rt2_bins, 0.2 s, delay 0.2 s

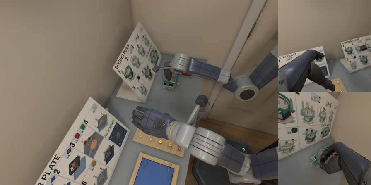R 560 -144 933, 0 1 -100, 51 -86 -1, 13, tips 16 32 124, 24 60 126, 6 60 125, -10 40 63, -21 39 57. L 523 194 1107, 30 -47 -83, -95 -11 -29, 96, tips 15 12 123, 21 -106 124, 4 -106 125, -13 -107 122, -28 -104 102. Base. Camera 416 454 1635, 30 -51 -81, -92 -38 -9

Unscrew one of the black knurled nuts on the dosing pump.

0 128 128 127 128 128 214 255 127 129 127 128 128 128 128 127 128 128 128 127 128 129 126 128 128 128 128 128 128 0 128 128 128 128 128 128 128 128 128 128 128 128 128 128 128 128 128 128
